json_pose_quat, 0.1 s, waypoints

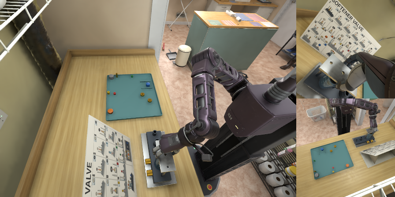R 511 117 179, 0 -1 -100, 100 -4 0, 50, tips 13 8 105, 20 71 105, 6 71 105, -8 36 47, -19 35 42. Base. Camera 656 282 723, -17 -63 -76, -98 16 9
{"arm": {"position": [0.511, 0.117, 0.179], "rotation": [0.002, 0.721, 0.693, -0.002], "gripper": 0.050, "thumb": [0.013, 0.008, 0.105], "index": [0.020, 0.071, 0.105], "middle": [0.006, 0.071, 0.105], "ring": [-0.008, 0.036, 0.047], "little": [-0.019, 0.035, 0.042]}, "base": [0.000, 0.000, 0.000]}

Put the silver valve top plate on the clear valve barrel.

{"arm": {"position": [0.511, 0.117, 0.171], "gripper": 0.036, "thumb": [0.015, 0.035, 0.100], "index": [0.019, 0.057, 0.103], "middle": [0.005, 0.057, 0.102], "little": [-0.018, 0.035, 0.042]}, "base": [0.000, 0.001, -0.001]}
